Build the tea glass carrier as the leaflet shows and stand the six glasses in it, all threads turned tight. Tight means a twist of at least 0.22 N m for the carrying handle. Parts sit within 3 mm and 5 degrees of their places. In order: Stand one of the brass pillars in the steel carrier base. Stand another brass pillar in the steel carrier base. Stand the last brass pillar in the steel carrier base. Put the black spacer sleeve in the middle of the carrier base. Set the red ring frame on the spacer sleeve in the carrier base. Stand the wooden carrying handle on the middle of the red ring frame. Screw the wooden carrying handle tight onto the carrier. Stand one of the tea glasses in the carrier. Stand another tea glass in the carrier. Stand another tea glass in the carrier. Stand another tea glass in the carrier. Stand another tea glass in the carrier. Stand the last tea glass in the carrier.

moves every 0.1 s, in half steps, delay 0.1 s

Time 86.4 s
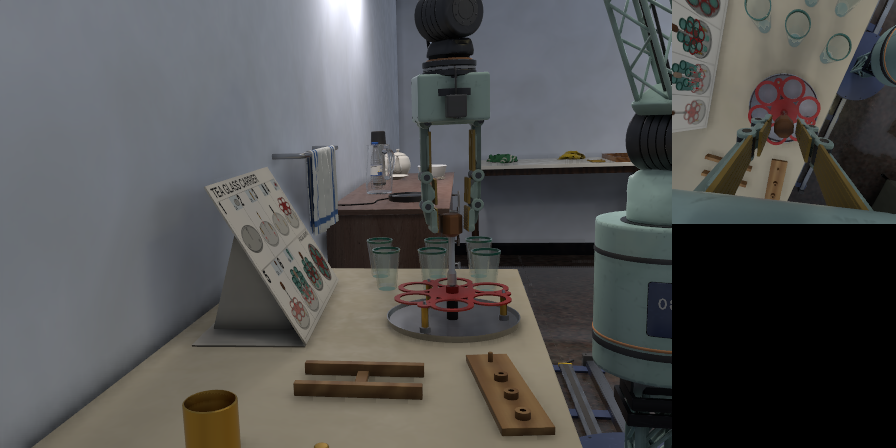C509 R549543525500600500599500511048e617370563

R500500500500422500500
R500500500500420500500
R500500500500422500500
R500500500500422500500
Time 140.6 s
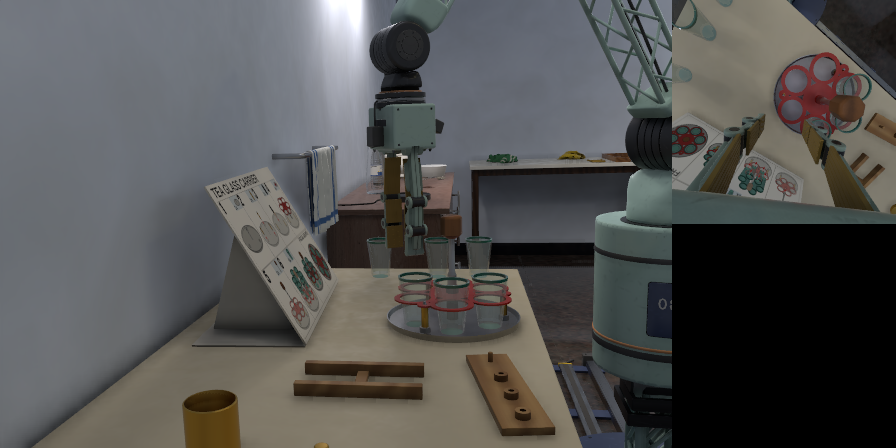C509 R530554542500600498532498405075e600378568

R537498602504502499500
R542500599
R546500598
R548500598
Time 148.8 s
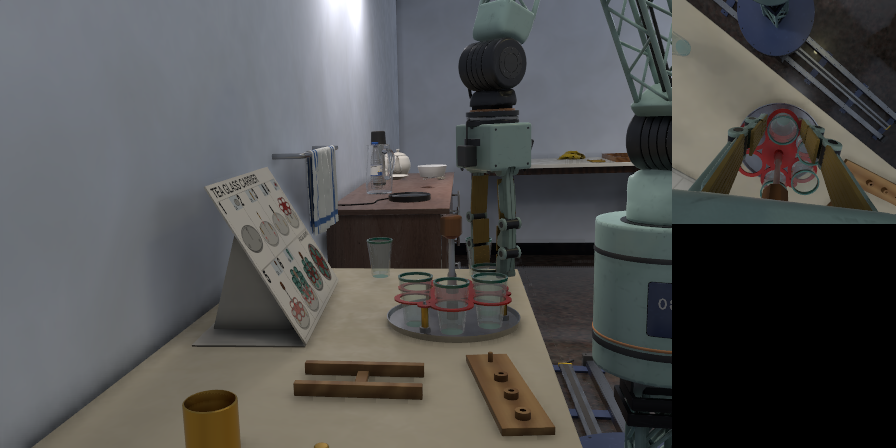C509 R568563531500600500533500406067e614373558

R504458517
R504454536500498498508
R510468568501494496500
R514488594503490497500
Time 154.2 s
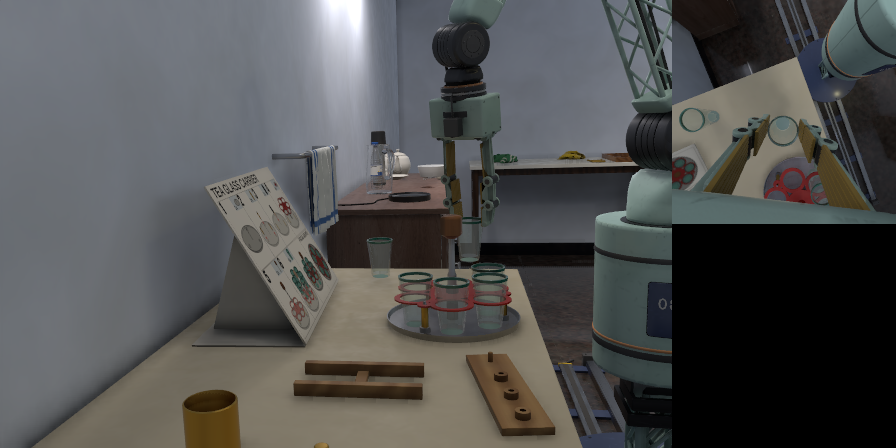C509 R568549579508599512579501439057e622365583

R460486404496464501500
R459488406496464501500
R461488408496466501500
R464492419496470501500
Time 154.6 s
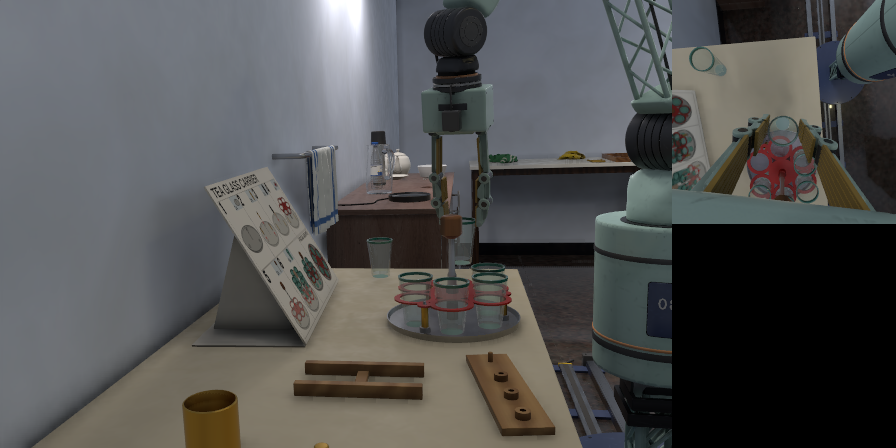C509 R559546559505599514593501462057e620367573

R471498433496474501500
R481510460496484501500
R492518484
R495518495496498501500
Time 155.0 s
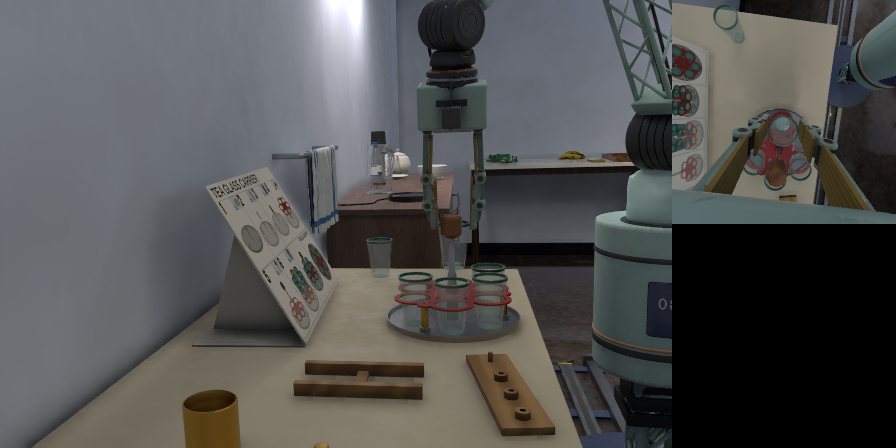C509 R553545545503599514598500480057e617369566

R498512500
R500506500
hold
hold
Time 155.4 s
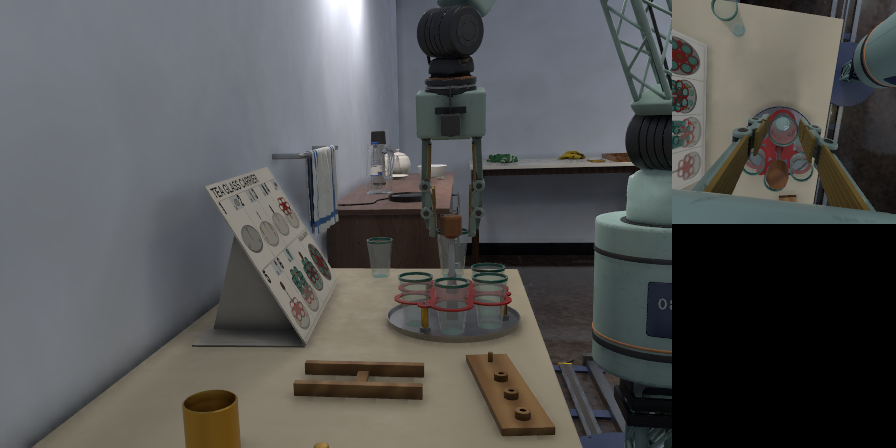C509 R552548544502599512598500481057e615370565

hold
R500514502
R500528502
R500544502
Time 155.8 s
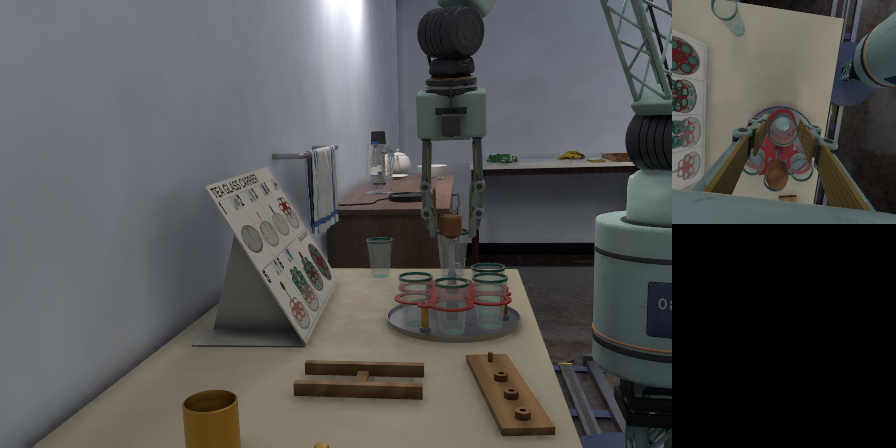C509 R553549544502599512598500481057e614371565

R502548500
R500546500
R500534500
R500524500
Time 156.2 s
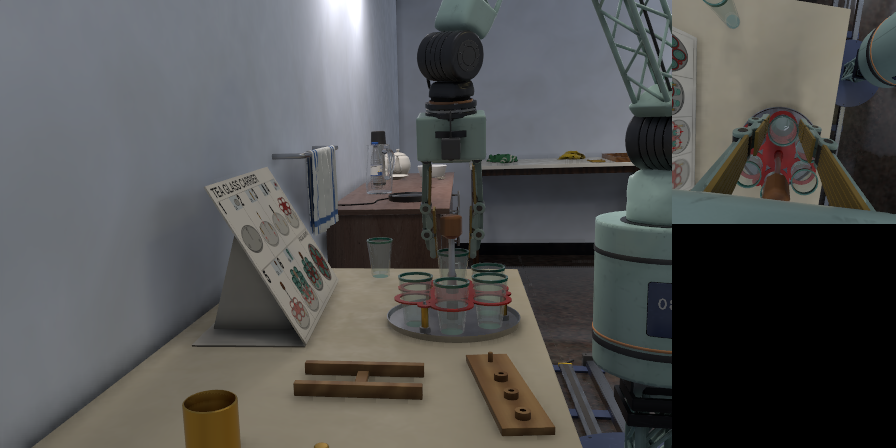C509 R553559545502599512598500481057e607375561

R500518500
R500510500
hold
hold
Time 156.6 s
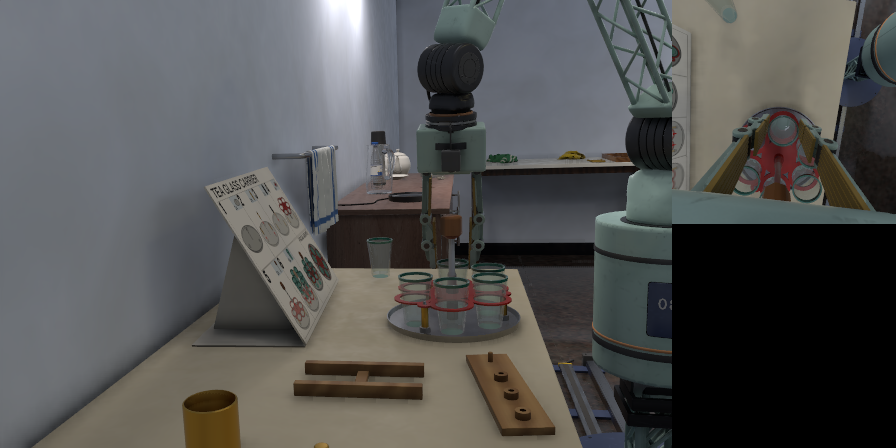C509 R552563545502599512598500481057e604377560

R500500500500500500510
hold
hold
hold
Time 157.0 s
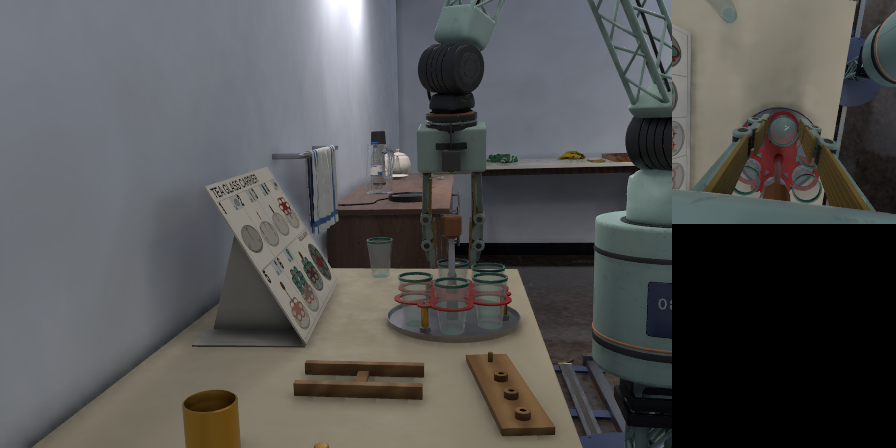C509 R553563545502599512598500481060e604377560

hold
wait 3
R500490500
R500476502
R495460511500496500500
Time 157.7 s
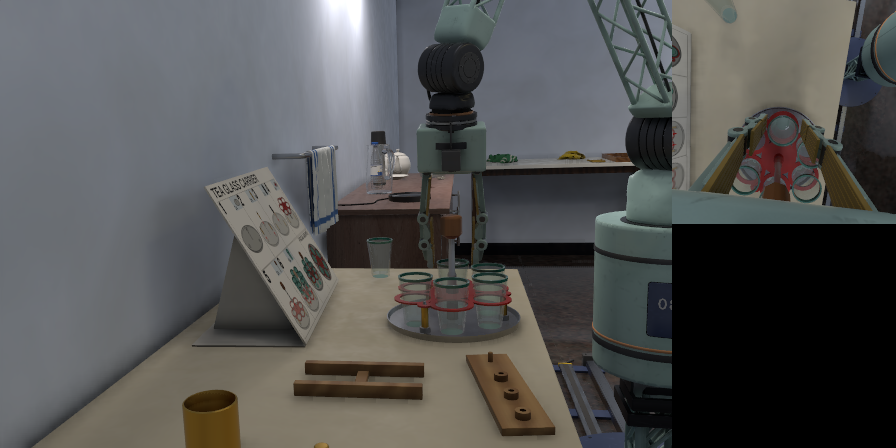C509 R552563545502599512598500481068e604377560

R490454524499490498507
R477468552497480497500
R464486578496470499500
R457500590496466499500
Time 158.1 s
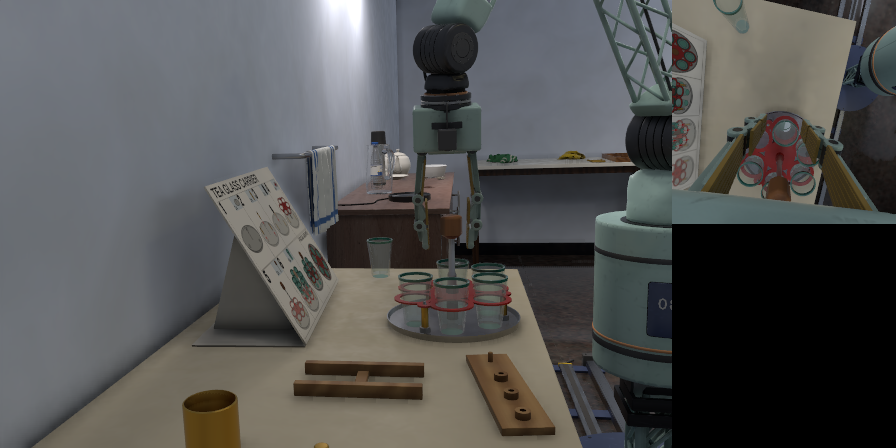C509 R550554550502599511599499489074e609373567

R457500590498466500500
R457500592498466500500
R457500592498466500500
R457500592498464501500
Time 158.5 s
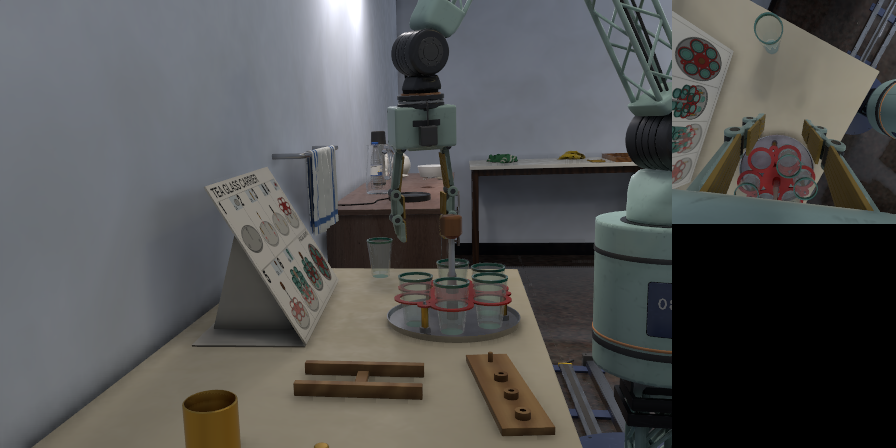C509 R541554570501600506599498515075e606373580

R459500593500464502500
R459500593500466502500
R457502592500466500500
R459502593500464500500
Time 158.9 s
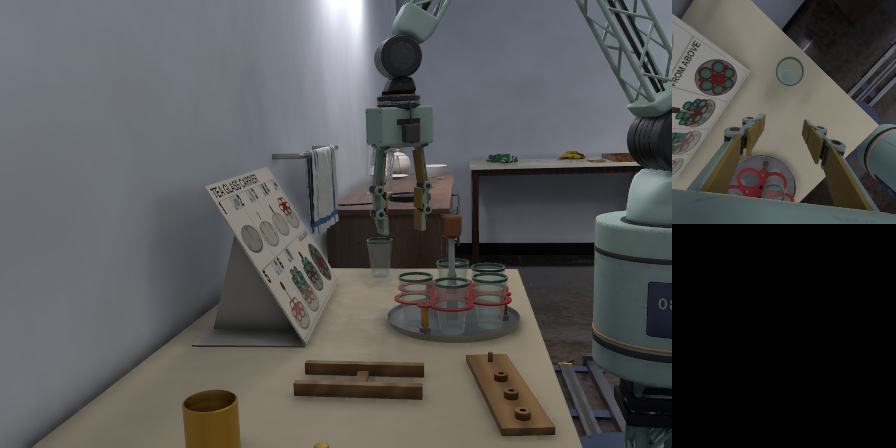C509 R532554590500600502591499541075e601374592

R458500588500466502500
R464504578500472502500
R471510561502478500500
R483516537502486500500
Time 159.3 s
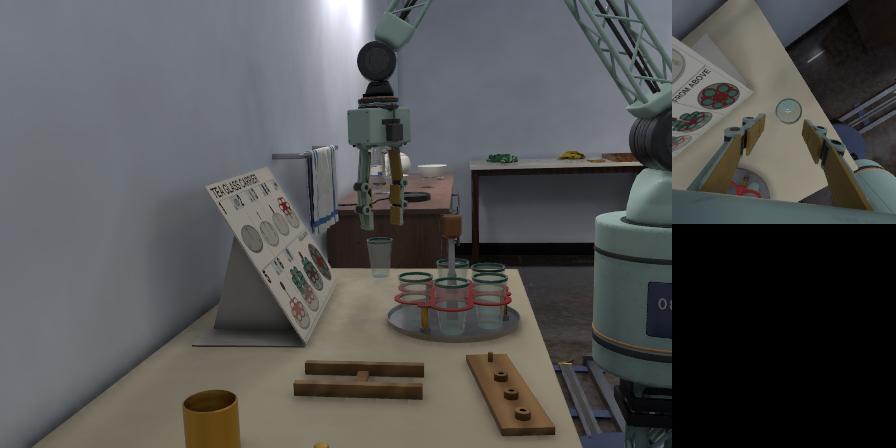C509 R523554609500600499578500562075e596377604

R492520515502494500500
R499518504503498503500
R500510500
R500504500
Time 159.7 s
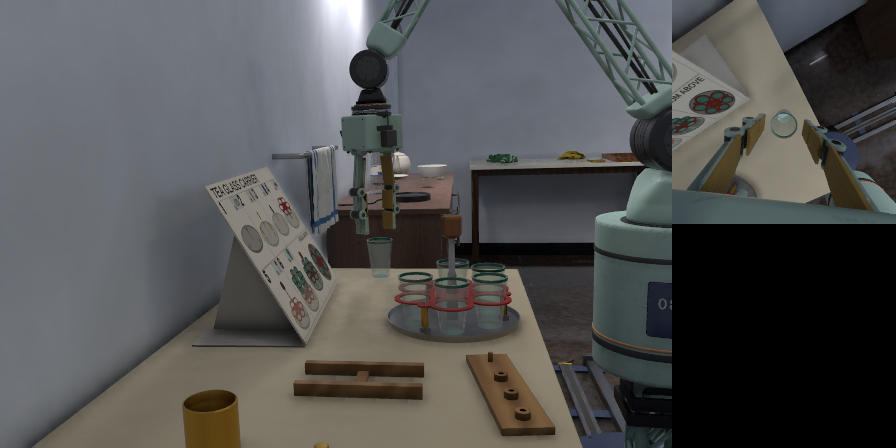C509 R521558614501600499574500567075e592380607

hold
hold
hold
R500508500
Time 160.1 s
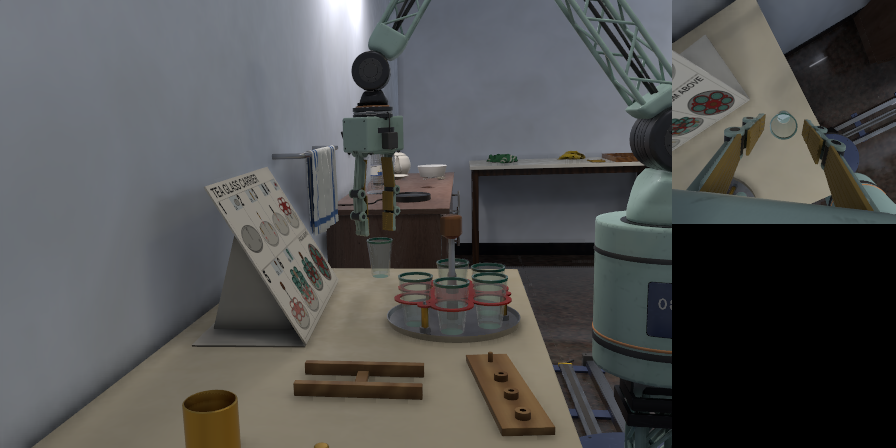C509 R521558614500600500574500568075e592380606

R500516500
R500524500
R502524500
R502522500
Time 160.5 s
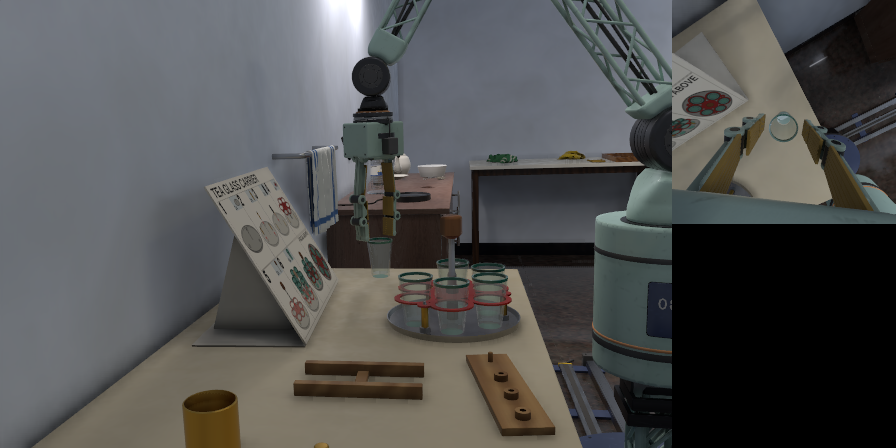C509 R521562614500600500574500567075e590381606

R500516500
R498508500500500500500
hold
hold
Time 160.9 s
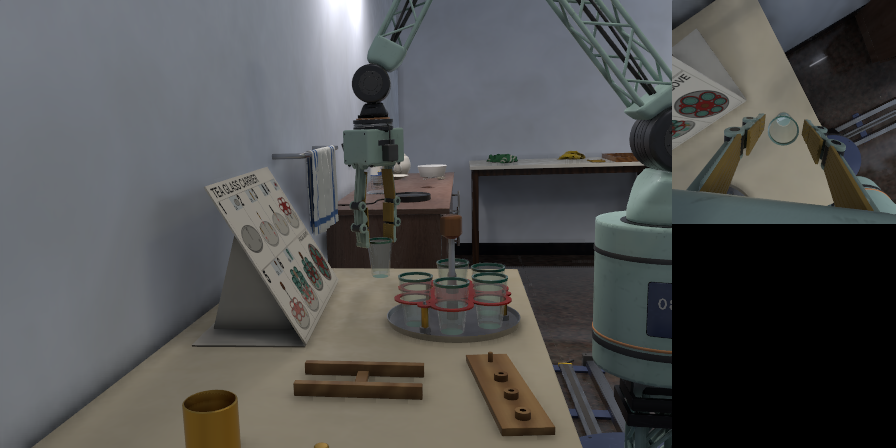C509 R521565614500600500574500567075e587383607

R500500500500500500480
hold
hold
hold
hold
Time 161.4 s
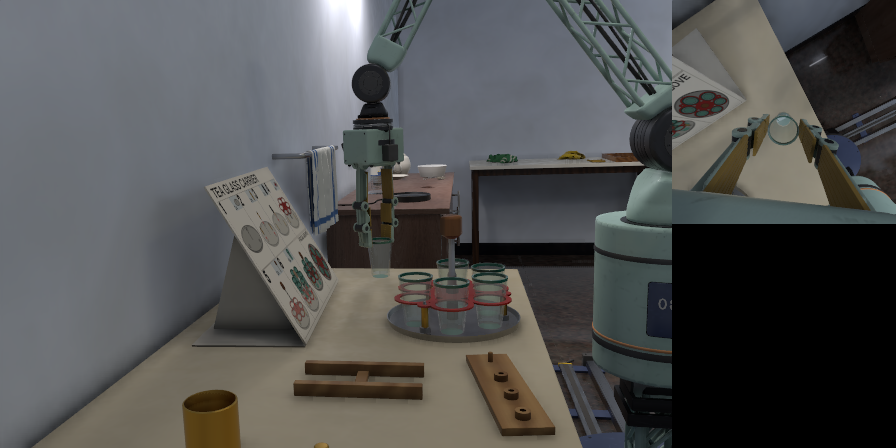C509 R521565614500600500574500567057e587383607

hold
R500488500500500500497
R500474498
R502456490
R504448474
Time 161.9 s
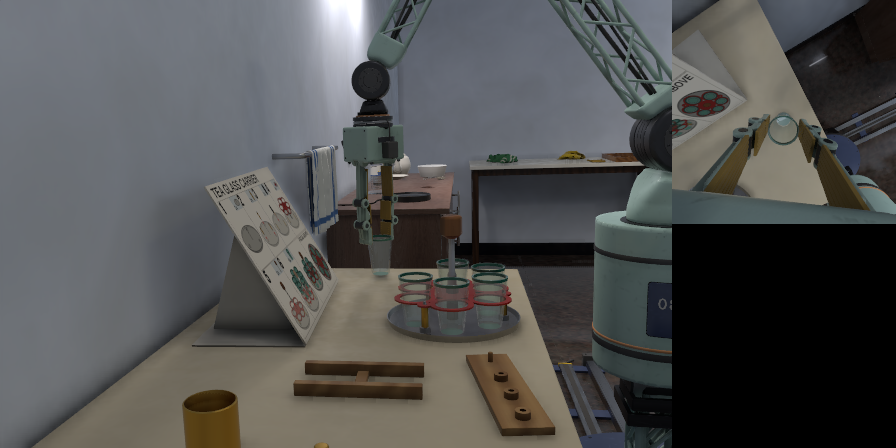C509 R521562614500600500574500568057e589382606

R509454445500498500500
R514466419500496500500
R516478403500496498500
R517484399498496500500
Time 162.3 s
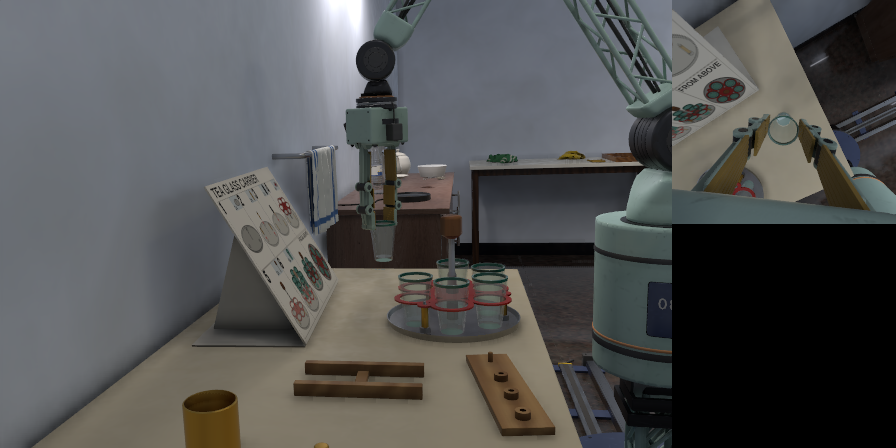C509 R523553603500600500573500568057e597376600

R517488397498494500500
R518488400498494500500
R517488397496496499500
R517488397496496499500
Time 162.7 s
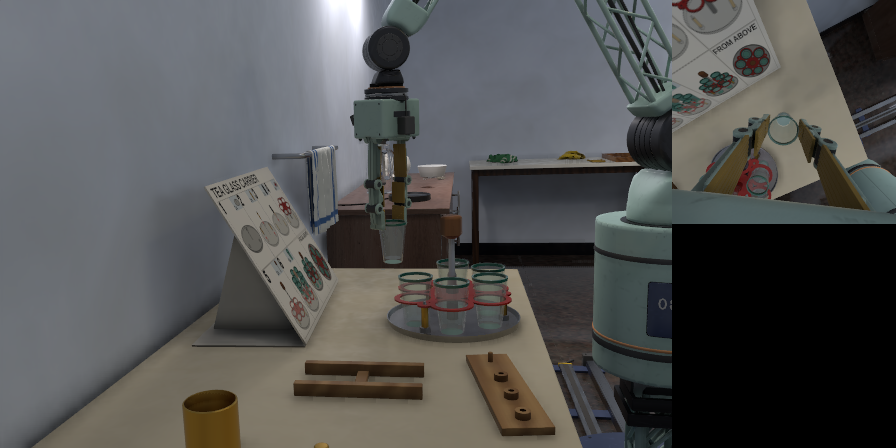C509 R526550581499600502570499571057e602374588

R517486397497496497500
R517488399497494497500
R517488399
R517488399494496499500
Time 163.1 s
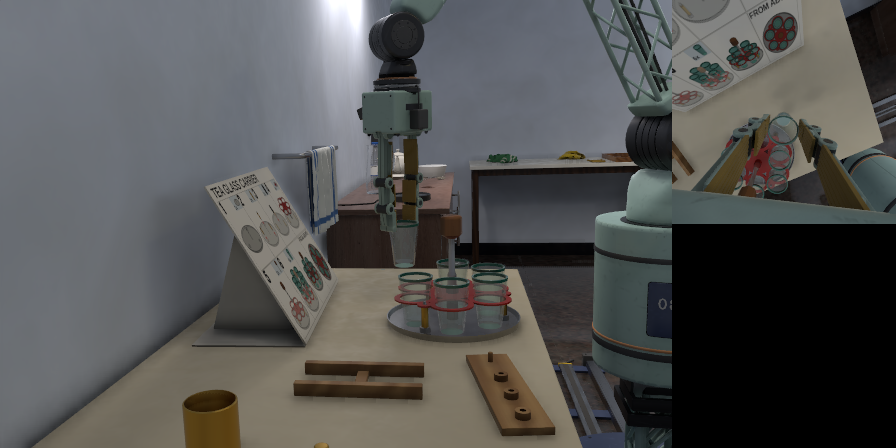C509 R531546556500600502568498574057e606373574

R513494413494496499500
R510502433496496499500
R506512460
R502516482
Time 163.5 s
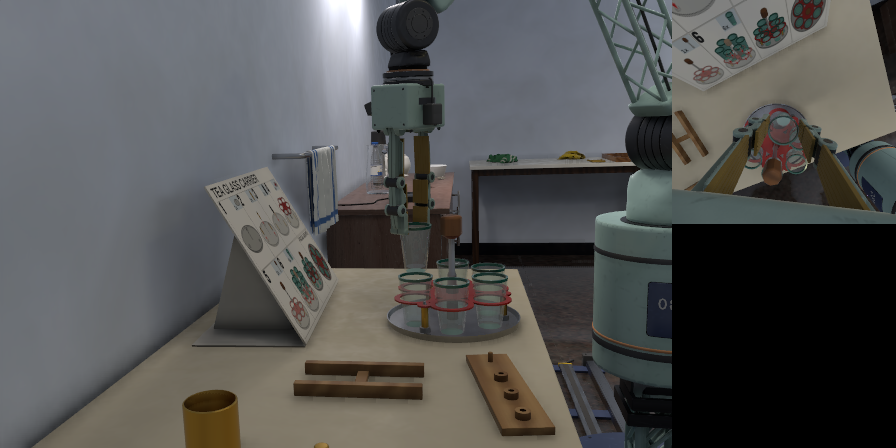C509 R533545540500600502566499575057e607374568

R500516498
R500510500
R500506502
R500502500498500500500
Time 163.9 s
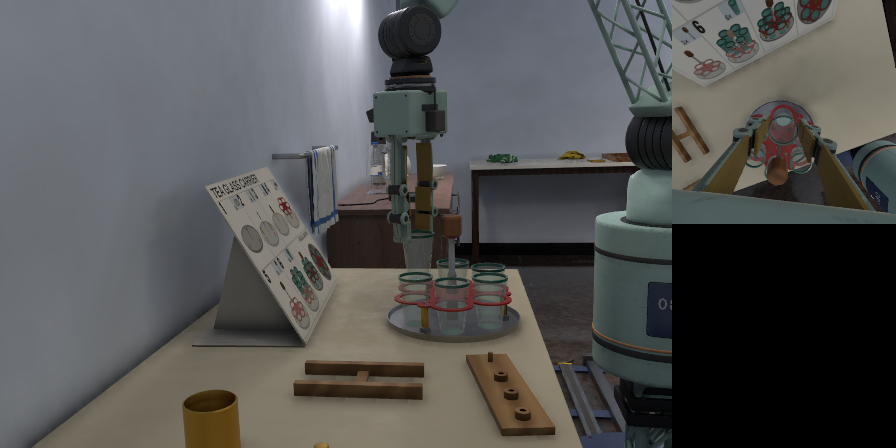C509 R533548538500600501566500575057e605375566

hold
hold
R500514502
R500528502
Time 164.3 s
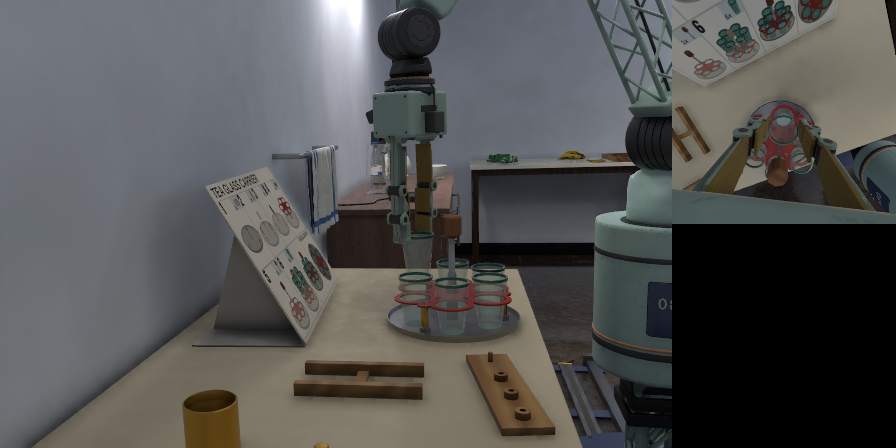C509 R533549538500600500566500575057e605375567

R498544500
R500548500
R500544500
R500534500
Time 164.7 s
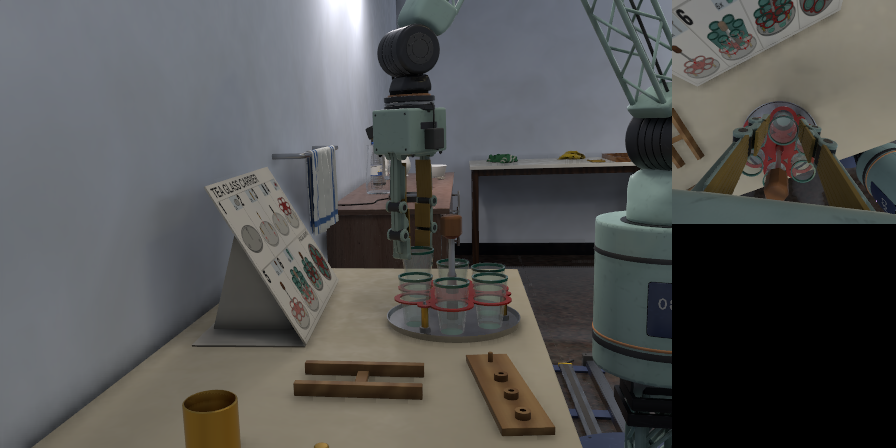C509 R533559538501600500566500575057e598380564

R500524500
R502518500
R500510500
hold
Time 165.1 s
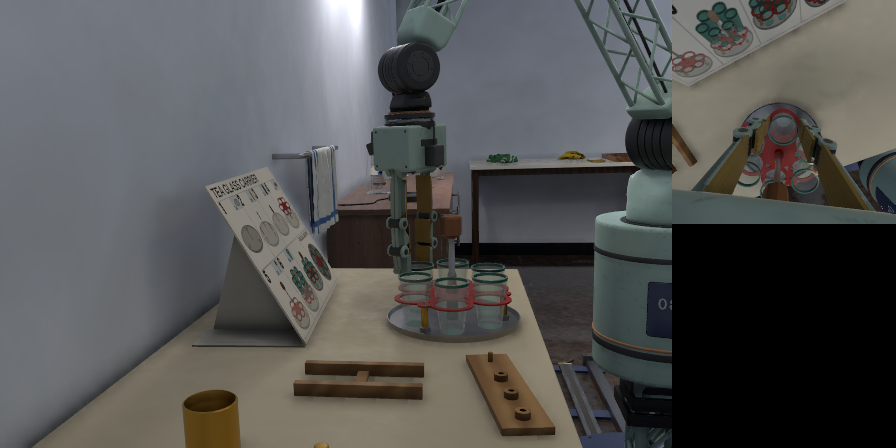C509 R533563538500600500566500575057e595382563

R500500500
hold
R500500500500500500510
hold
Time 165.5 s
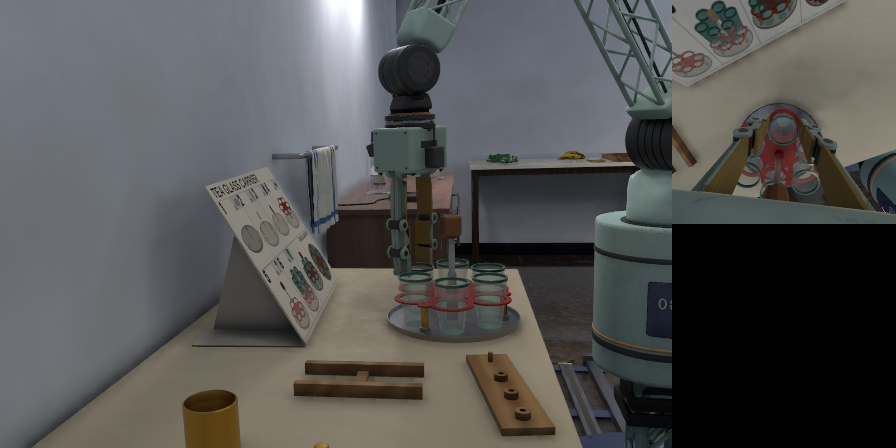C509 R533564538500600500566500575056e595382563

hold
hold
hold
hold
R500488500
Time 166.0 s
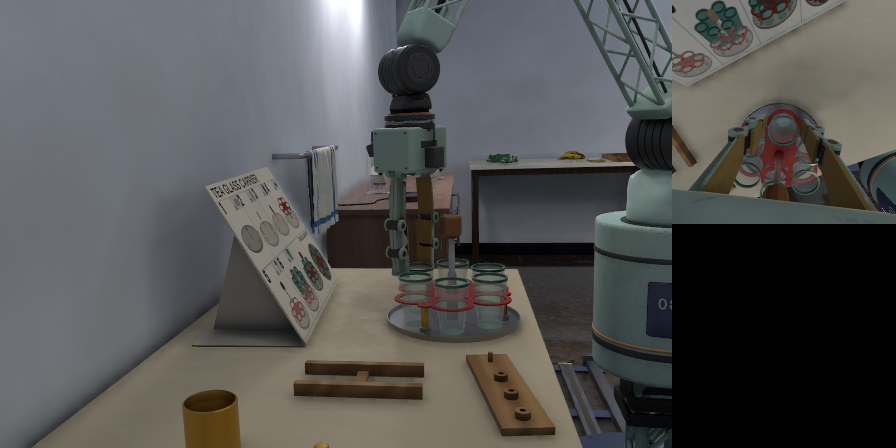C509 R533564538500600500566500575067e595382563

R500472500
R498444501
R495424505
R489408510
